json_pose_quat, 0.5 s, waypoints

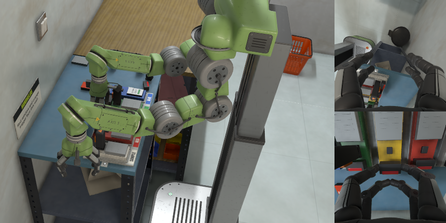R 481 7 71, 0 0 -100, 1 100 0, 40, tips 19 -28 146, 18 28 146, -18 5 140, -18 -6 140. L 441 407 164, 0 0 -100, 96 27 0, 76, tips 18 46 146, 18 -46 147, -18 -46 147, -18 46 147. Base. Camera 127 1242 1226, 5 -74 -67, -99 -14 9
{"right": {"position": [0.481, 0.007, 0.071], "rotation": [0.001, -0.004, -1.000, 0.001], "gripper": 0.040, "thumb": [0.019, -0.028, 0.146], "index": [0.018, 0.028, 0.146], "middle": [-0.018, 0.005, 0.140], "ring": [-0.018, -0.006, 0.140]}, "left": {"position": [0.441, 0.407, 0.164], "rotation": [0.002, 0.603, 0.798, 0.000], "gripper": 0.076, "thumb": [0.018, 0.046, 0.146], "index": [0.018, -0.046, 0.147], "middle": [-0.018, -0.046, 0.147], "ring": [-0.018, 0.046, 0.147]}, "base": [0.000, 0.000, 0.000]}

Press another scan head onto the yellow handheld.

{"right": {"position": [0.481, 0.006, 0.056], "gripper": 0.025, "thumb": [0.019, -0.003, 0.137], "index": [0.018, -0.007, 0.132], "middle": [-0.018, -0.004, 0.135], "ring": [-0.018, 0.005, 0.135]}, "left": {"position": [0.442, 0.407, 0.164], "rotation": [0.001, 0.609, 0.793, -0.001], "gripper": 0.077, "thumb": [0.018, 0.047, 0.146], "index": [0.018, -0.047, 0.146], "middle": [-0.018, -0.047, 0.146]}}
